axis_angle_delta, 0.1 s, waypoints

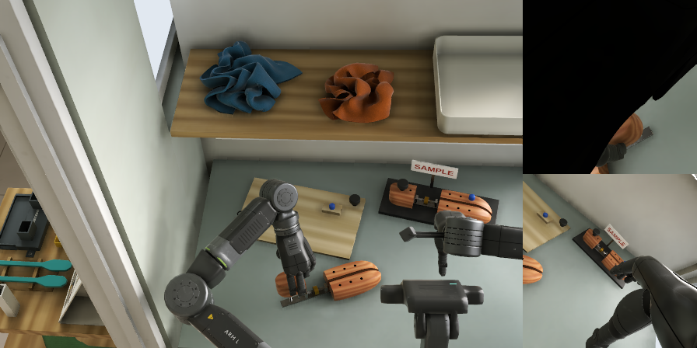R 434 -44 234, 0 0 -100, 100 0 0, 96, tips 15 -12 123, 21 106 124, 4 106 125, -13 107 122, -28 104 102. L 409 288 105, 0 0 -100, 92 40 -1, 47, tips 15 -14 124, 24 -76 125, 7 -76 125, -10 -43 55, -22 -42 51. Base. Camera -465 142 1580, 62 13 -77, 11 -99 -8

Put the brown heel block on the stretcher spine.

right position: 0.1 -0.1 -0.1
left position: 0.0 -0.1 -0.1; rotation: 0.02 0.89 0.46 0.3; gripper: 3.2; thumb: 0.2 -2.1 -0.4; index: -0.1 1.1 -0.2; middle: 0.0 1.0 -0.3; ring: 0.0 0.0 0.0; little: 0.0 0.0 0.0
base: 0.0 0.0 0.0
